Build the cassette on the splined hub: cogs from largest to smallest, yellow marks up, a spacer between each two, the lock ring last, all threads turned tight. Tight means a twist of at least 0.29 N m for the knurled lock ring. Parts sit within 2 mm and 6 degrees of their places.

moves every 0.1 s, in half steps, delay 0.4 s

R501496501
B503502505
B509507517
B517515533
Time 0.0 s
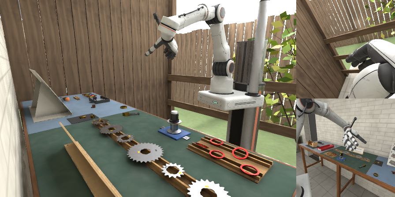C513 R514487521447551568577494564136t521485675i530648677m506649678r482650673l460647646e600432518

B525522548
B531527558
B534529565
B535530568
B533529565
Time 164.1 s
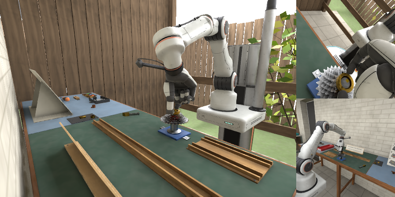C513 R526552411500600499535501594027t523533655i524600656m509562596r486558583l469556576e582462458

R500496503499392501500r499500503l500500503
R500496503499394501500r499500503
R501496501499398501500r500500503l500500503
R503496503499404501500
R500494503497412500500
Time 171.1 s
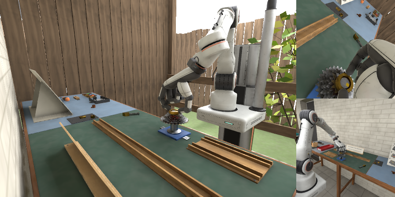C513 R526552412499600499434500575020t523537655i524595656m509561595r486558585l470558576e600448474

R497500500500608497500i501493498m500502498r500502498
R499500501499606499500
R497500503499606499500
R497500503497600497500
R499500504497592497500t502506498i501494498
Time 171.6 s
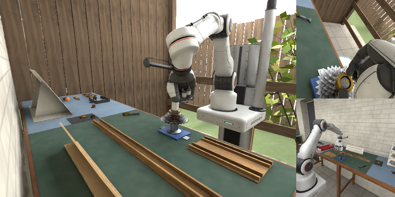C513 R526552411499600500529500596020t523538654i524596656m509563590r486560581l469559573e583462457

R499500504496568499500t500503499i500497499
R500500503496538499500t500499500i500501500
R500498503497510500500
R500498503497488500500t500498500i500502500
R501498501497456500500t500497500i500502500
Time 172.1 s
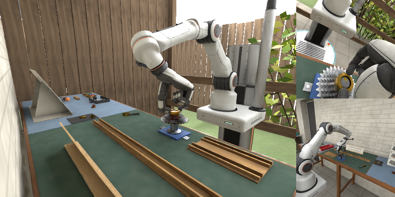C513 R526553411500600502595500531021t523538654i524596656m509564589r486560579l469560572e572465462

R501498501500426500500i500503500
R503498500500408500500
R501498501500400500500i500501500m500500501r500500501l500500501
R503498503501394501500t501499500m500499507r500496504l500499502
R503496503503394503500m500497511r500497509l501497507
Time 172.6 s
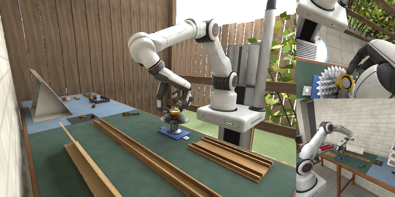C513 R526553411500600500596500529024t523536654i524599656m509564589r486560579l469560572e572465463

R503496503503394503500i499500500m500498511r500499506l501498505
R501496501501392501500m500500508r500500504l501498507
R500496503501392501500t500500501m500501505r500500503l501499506
R501494504501392501500m500500503
R503494503500392503500m500500502r500500503
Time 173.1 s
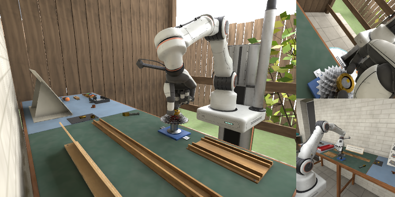C513 R526553411500600499531501595027t523533654i524601656m509562596r486557584l469558575e582462458

R501496501499394501500r500500503l500500501
R500496503499396501500r500500503
R500496503499400501500
R503496503496406501500
R501494501496416501500
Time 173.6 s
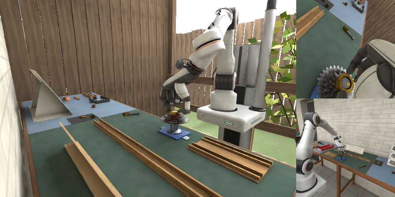C513 R526553412501600501428500569027t523533655i523601656m509562605r486557591l470556584e602446477

R500494503496426501500
R500494503497442500500t501507500i501496501
R500494503496466501500
R499494501496486501500i501495500
R499496501497496500500t500500499i500499499
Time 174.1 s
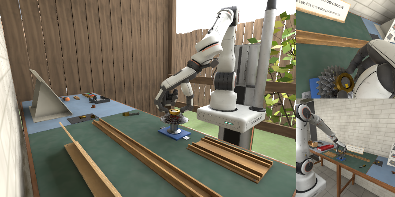C513 R526553412500600501400501495027t523533655i523601656m509562605r486557593l469556584e611442494

Rt499502498i500496498m500500498r500500499l501500499
Rt500506497i501493497m500499495r500500496l501501496
Rt500507497i501493497
R499496501500502500500t500508498i501493498m500500495r500500496l501501496
R500498500500508500500m500500495r500500496l501501497
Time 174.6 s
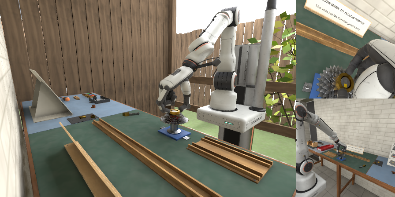C513 R526553412500600500406500465022t524537655i524598657m509562605r486557593l469556584e614441499

R501498501500526500500r500501496l500501497
R501498501500554500500m500500496r500501496l500500497
R501498501503574500500m500500496r500501496l500501497
R500498500503584500500
R500498500503592500500m500501496r499501496l500501497
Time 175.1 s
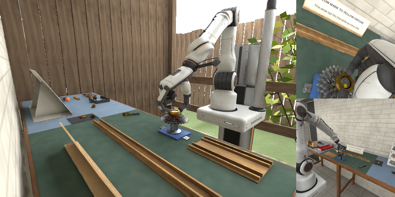C513 R526553412500600500405500468021t523537655i524596656m509562598r486557588l470557579e614441499

R500498503503598500500
R500500500503604500500
R500500500501608499500t502509497i501494498m500502498r500502499l500501499
R500500500503608497500
R500500500501608496500
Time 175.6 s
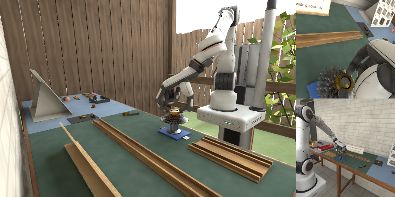C513 R526553412500600499407500536021t523537655i524596656m509562592r486559582l470559575e607443485

R499500501500606497500
R499500501500608497500
R497500500500608497500
R497500500500608497500
R499500501499608496500
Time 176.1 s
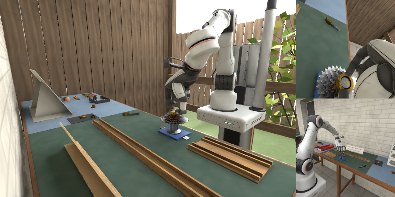C513 R526553411499600500481500598021t522537655i524596656m509564589r486560580l469560573e592455463

R497500503497602497500
R497500503497594497500
R500500503496578499500t501504499i500496499
R500498503496550499500t500501500i500499500
Rt500499500i500501500
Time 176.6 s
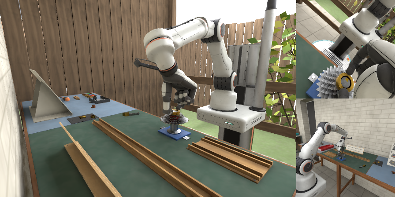C513 R526553411499600501574500567021t523538654i524596656m509564589r486560580l469560573e575466458

R500500503497496500500t500498500i500502500
R500498503497470500500t500497500i500502500
R501498501497438500500i500502500
R501498501500416500500t500498500
R503498500501402501500i500501500
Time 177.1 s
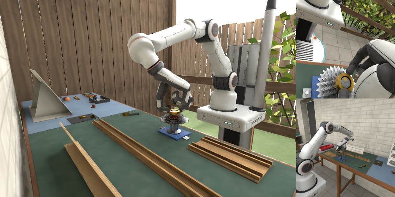C513 R526553411500600501599500515022t523537655i524597656m509564589r486560580l469560573e571464465

R503498500501394501500m500498507r500499502l501497504
R501496501503390500500t501499500m500497510r500497509l500498504
R501496504503390500500m500497511l501497508
R501496504501390501500m500500508r500499504l500499505
R503494503501394501500m500501506r500500503l500500504
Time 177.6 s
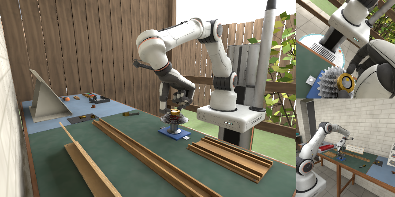C513 R526553411500600499573501568027t523534654i524600656m509564589r486560580l469560573e575465459

R501494501501392501500r500500503l501500502
R500496503500394503500m500500502l501499504
R501496504499394501500r500500503l501499503
R503494503499394501500r500500503
R501494501499396501500
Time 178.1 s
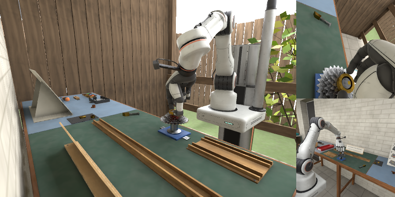C513 R526553412501600500479500598027t523533654i524600656m509562603r486557588l469556581e591455463

R500496503497402500500
R501496504496412501500m500500501
R501494504496424501500
R500496503497434500500t500502500i500497500
R499496501497454503500i500495500
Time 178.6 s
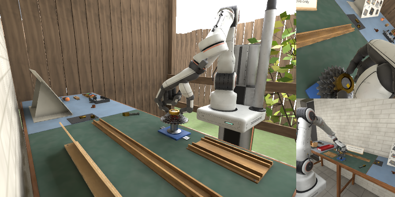C513 R526553411501600501406500534027t524533655i524600656m509562605r486557593l470556584e606444484

R499494501497478503500
R501494501497498500500i500499500
R501498501499516499500t500504499i500498499m500500499r500500499l500500499
R501498501500544500500t500507498i501495498m500500496r500500496l501500496
R501498501500566500500t501508498i501493497m500499495
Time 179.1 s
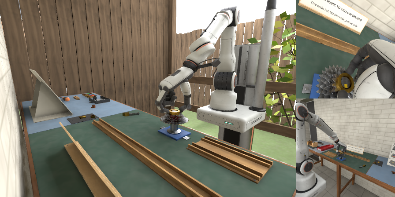C513 R526553412500600501405500468025t524534655i524598656m509562606r486557594l470556585e614441498

R501496501501580501500m500500495r500500496l501501496
R501498501501592501500t502507499i501493498m500500495r500500496l501501496
R500498500503598500500m500500495r500500496
R500498500503602500500m500500496r500501496l500501497
R500500500501606499500t502508497m500500496r499501496l500501497
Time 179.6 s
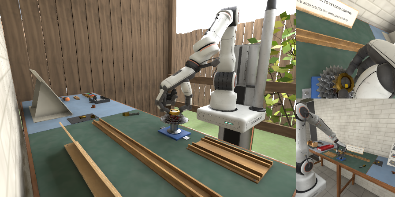C513 R526553412501600500400500495021t523536654i524596656m509562602r486557590l470556581e612442495

R499500499503606497500m500500496r499501496l500501497
R499500499503606497500t502509497i501494498m500500496r499501496l500501497
R497500500503606497500
R497500500500606497500i501493498m500502498r500502498l500501498
R497500500500606497500
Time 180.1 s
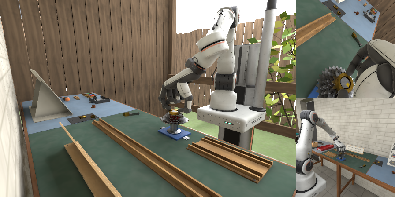C513 R526553412499600499437500578021t523536655i524595656m509562595r486558584l470558576e600448473

R496500501500608497500
R496500501497608497500m500501499r499502499
R496500501497602497500
R497500503497598497500
R497500503499588499500t502506499i501494499
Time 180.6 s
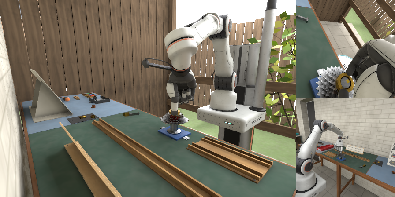C513 R526553411499600501533500594021t523537655i524595656m509563590r486560580l469559573e582462457

R497498503497560500500t500502500i500498500
R499498504496532499500t500499500i500501500r500499500
R499500504496514499500t500498500
Rt500498500i500502500
Rt500497500i500502500
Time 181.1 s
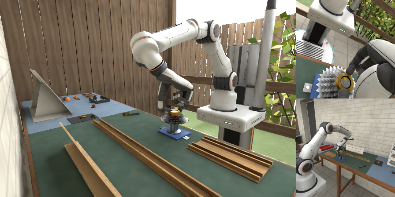C513 R526553411500600502596500528021t523537654i524596656m509564589r485561579l469559572e571466462

Ri500502500r500501500
R500496500499498501500i500502500
R500494500499492501500
R501494501500480500500
R501496501500450500500m500498506r500498503l500499502
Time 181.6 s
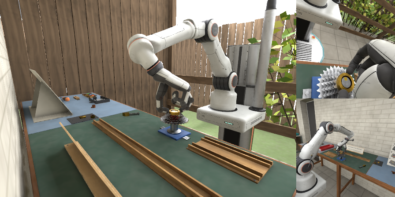C513 R526553411500600501599500513025t522535654i524599656m509564589r485560580l469559572e571464465

R503498500500422500500m500499508r501499505l500497508
R503498500500404500500t501500500m500500508r501499505
R504498501501396501500m500499508r500499503l501499504
R503496503503394503500m500499507r500496505l501500502
R503496503503392503500r499497505l501500502
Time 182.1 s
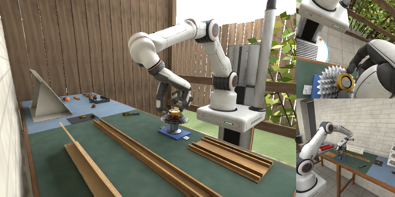C513 R526553411500600500595500532028t522533654i524601656m509563590r486560580l469559573e572465463

R501496501503394500500m500500503r500498504
R503496503503392500500r500500503l501500502
R501496504501394501500l500500502
R501496504500394503500r500501502l500500502
R500496503500394503500m500500501r500501502l500499502
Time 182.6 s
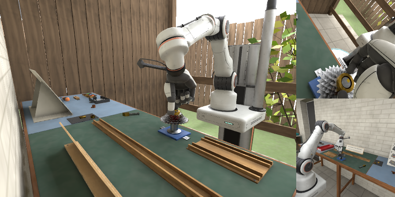C513 R526553411500600499528501596027t523533654i524601656m509562603r486556589l469556581e583461458

R501496501499392501500
R501496501497396500500
R503494503496400501500l501500500
R501494504497410503500
R501496504496420501500
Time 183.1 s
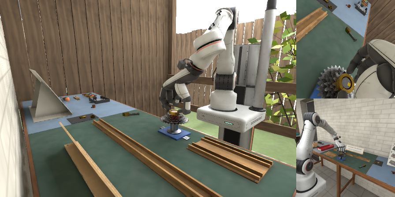C513 R526553411501600501432500573027t523533654i524601656m509562605r486556593l469556584e600448473

R501496501497426500500t500503500i499499500
R500496503496444501500t501507500i500495500
R499496501496470501500
R499496501497492500500t500499500i501495500
R500496503497508500500t499501499i500499499m500500499
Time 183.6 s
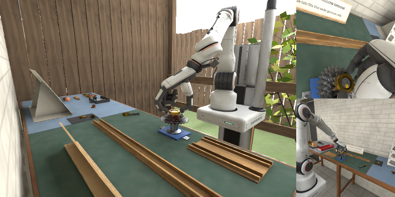C513 R526553412501600501401501485027t523533654i524601656m509562606r486557593l470555584e613441497

R500498503500532500500t500504498i501496498m500500496r499501497l500500498
R501498501500560500500t500508498i501494498m500499495r500500496l501500496
R501498499500578500500i501494498m500500495r500500496
R500498500501586501500t502508498i501494498m500500495r500500496l501501496
R500498500503596500500i501494498m500500495r500500496l501501496
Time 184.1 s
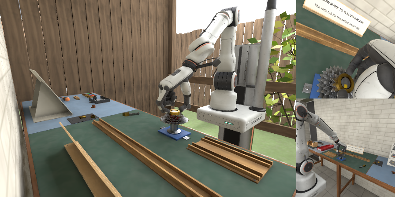C513 R526553411500600500405500468023t524535655i524597657m509562605r486557593l470555584e614441499

R500498500503602500500m500500496r500501496
R500500500503604500500m500500496r500501496l500501497
R500500497501608499500m500500496r499501496l500501497
R499500499501606496500m500500496r499501496l500501497
R499500499501606496500
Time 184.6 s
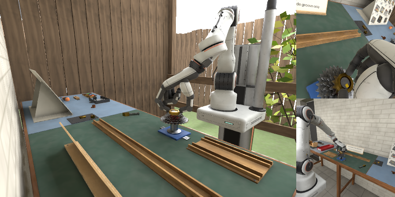C513 R526553412500600499408500540020t523537655i524595655m509562597r486557587l470556579e607444484

R499500499501608499500m500502498r500502498l500501498
R497500500500608497500
R497500500500606497500
R497500500500608497500m500501499r499502499l500501499
R497500500497606497500
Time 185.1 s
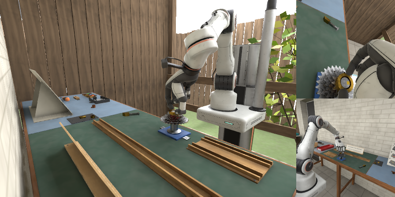C513 R526553411499600500484500599020t523537654i524596656m509562591r486558581l470558574e591455462

R497500503496602499500
R497500503499596499500r500501499
R499500501499572499500t501503499i500497499
R500500503496542499500t501500500i500500501r500499500
Rt500499500i500501500r500499500
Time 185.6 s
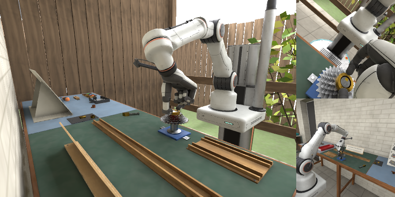C513 R526553411499600501576500565021t523538654i524596656m509564589r486561580l469560572e575466458

R500498503497494500500t500498500i500502500
R500498500497464500500t500497500i500503500
R501498501497432500500
R503498500500410500500i500502500
R501498501501400501500
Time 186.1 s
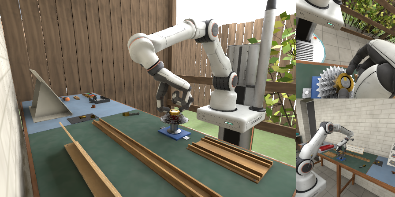C513 R526553411500600501599500516022t523537654i524597656m509564589r486560580l469560572e571464464

R501498501501394501500t500499500i499500500m500498506r500498503l501498505
R503496503501392501500t500499501m500497510r500498509l500498504
R503496503503392500500m500498511r500498507l501497508
R501496501501392501500m500500509l500499505
R501496501501390501500m500501506r500500503l500501504
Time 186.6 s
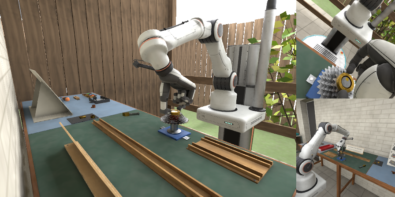C513 R526553411500600499570501572027t523534654i524600656m509564589r486560579l469560572e576465458

R503494503500392503500r500500503l501500502
R501494504500392503500r500500503l501500502
R500494503499392501500m500500501r500500503
R501496501499396501500r500500503l500499502
R503496503499400501500r500500503
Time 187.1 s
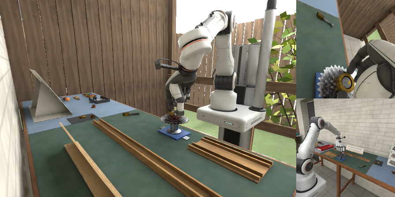C513 R526553411501600500475500597027t523533655i523600656m509562604r486557588l469557581e592455463

R503496503499404501500
R500496503496414501500l501500501
R500496503496424501500l501500501
R500494503496436501500
R500494500496460501500
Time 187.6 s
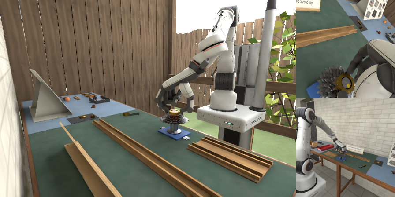C513 R526553412501600502402500522027t523533655i523600656m509562605r486557593l469556584e609442490

R499494501497482500500
R500496503497494500500
hold
hold
R500496500500500500500t501503500i500499501
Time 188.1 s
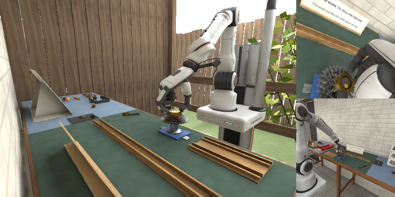C513 R526553411500600501405500468027t523533655i523600656m509562605r486557594l470556585e614441498

R500498500t501507500i501494501
R499498501500502500500i500495500
R500498503500506500500t500499500i500499500
R500498503500518500500t501505498i501495498m500500498r500500498l500500498
R500498500500534500500t501512496i502489495m500499495r500500496l500500496
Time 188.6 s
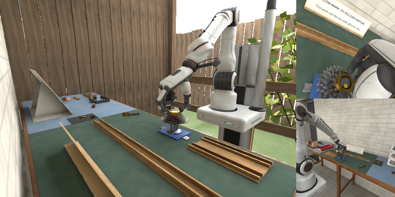C513 R526553412500600500406500465026t523533655i523600656m509562605r486557594l470556585e614441499

R500498500500558500500t502517494i503484493r500500496l501500496
R501498501501580499500i502486494m500500495r500500496l501501496
R500498500503594500500t503517494i502485494m500500495r500500496l501501496
R500498500503598500500r500500496
R501498499503584500500m500500496r500501496l500501497
